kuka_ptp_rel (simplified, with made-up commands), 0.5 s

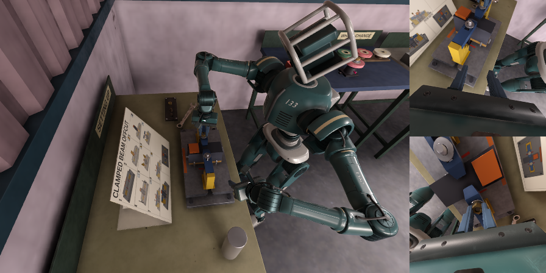R joints 96 30 -90 104 -84 92 12, 430 -87 167, 0 0 -100, 88 -48 0, 19. L joints 76 73 -75 110 -54 67 -60, 409 206 185, -1 -72 -69, -100 1 0, 44. Torso joints 465. Base. Camera 712 516 896, -29 -60 -75, -92 38 5

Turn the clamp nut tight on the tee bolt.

R: PTP_REL {A1 1.57, A2 -0.05, A3 -2.17, A4 0.21, A5 0.89, A6 -1.67, A7 57.70}
R: GRIP(0.0)
L: PTP_REL {A1 -0.13, A2 -0.01, A3 -0.08, A4 -0.02, A5 -0.06, A6 -0.13, A7 -0.12}
SET_torso({t1 1.2})
